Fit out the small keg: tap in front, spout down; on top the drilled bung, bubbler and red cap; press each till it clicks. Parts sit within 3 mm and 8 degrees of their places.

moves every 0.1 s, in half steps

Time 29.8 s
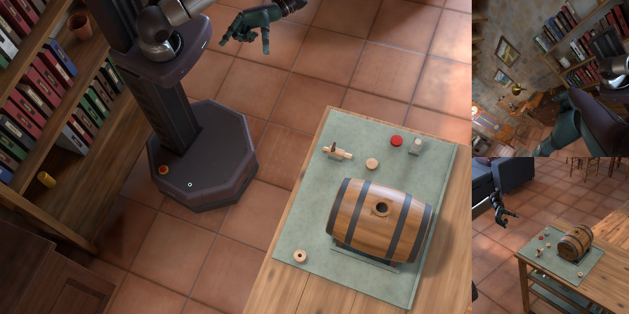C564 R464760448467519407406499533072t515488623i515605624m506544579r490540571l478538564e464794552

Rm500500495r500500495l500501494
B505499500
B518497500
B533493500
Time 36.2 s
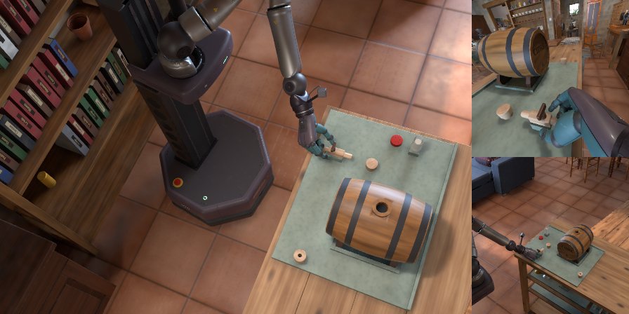C564 R518874425564572472460500408023t515520625i515573626m506544574r490540566l478539560e481783533

hold
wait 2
Rt500506500i500494500
hold
Rt500506500i500494500
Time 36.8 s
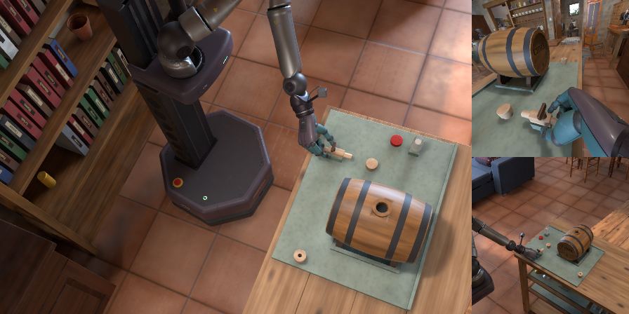C564 R518874426564572472460500408016t515525625i515568626m506544574r490540567l478539560e481783533

Rt500505500i500493500
Rt500505500i500494500
Rt500505500i501493500
Rt500500499i500497500
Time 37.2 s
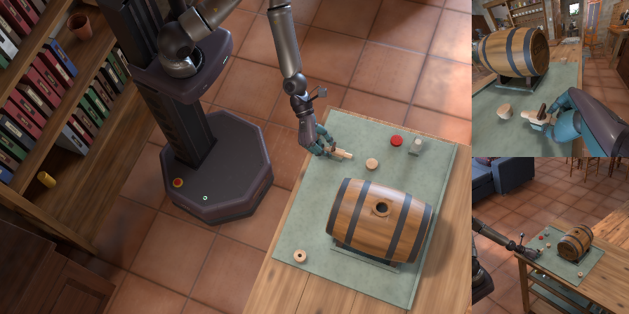C564 R518874426564572472460500408009t515529625i515563626m506544574r490540567l478539560e481783533

Rt500506498i501492497m500500499r500500499l501500499
Rt501513496i502486495m500500497r500500497l501500497
Rt502519495i503483494
R497486497m500500497r500500497l501500497
